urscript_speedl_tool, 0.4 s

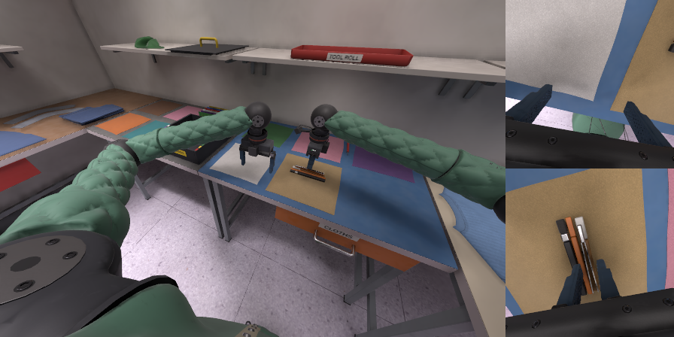R 246 458 555, 0 100 0, 46 0 89, 23. L 16 436 519, 0 100 0, 91 0 -41, 110. Base. Camera 1267, 0 66 75, 100 0 0

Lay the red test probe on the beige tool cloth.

speedl(in_tool([-0.048, 0.101, -0.028, 0.00, 0.00, 0.54]), a=5) # right
rq_move(202) # right
speedl(in_tool([0.000, 0.000, 0.000, 0.00, 0.00, 0.00]), a=5) # left
rq_move(0) # left
set_base([0.000, 0.000, 0.000])
